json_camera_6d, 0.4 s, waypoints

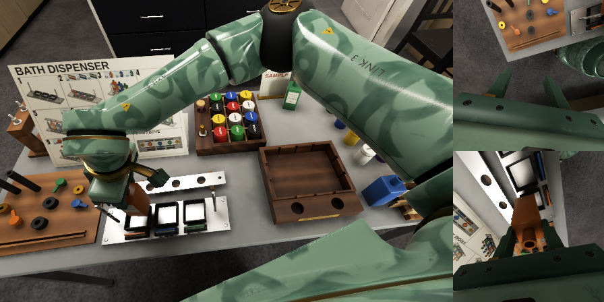R -220 91 461, -21 54 82, -2 83 -55, 47. L -513 80 278, -1 57 82, 92 33 -21, 60. Base. Head -22 55. Camera 586, 0 -57 -82
{"right": {"position": [-0.220, 0.091, 0.461], "rotation": [0.978, 0.134, 0.162, -0.022, 0.832, -0.555], "gripper": 0.047}, "left": {"position": [-0.513, 0.080, 0.278], "rotation": [0.388, -0.755, 0.528, 0.921, 0.326, -0.211], "gripper": 0.060}, "base": [0.000, 0.000, 0.000], "head": [-0.386, 0.966]}

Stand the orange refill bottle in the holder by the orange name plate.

{"right": {"position": [-0.235, 0.106, 0.462], "rotation": [0.969, 0.028, 0.246, 0.116, 0.827, -0.551], "gripper": 0.036}, "left": {"position": [-0.513, 0.080, 0.278], "rotation": [0.388, -0.755, 0.528, 0.921, 0.326, -0.211], "gripper": 0.060}, "base": [0.000, 0.000, 0.000], "head": [-0.386, 0.966]}
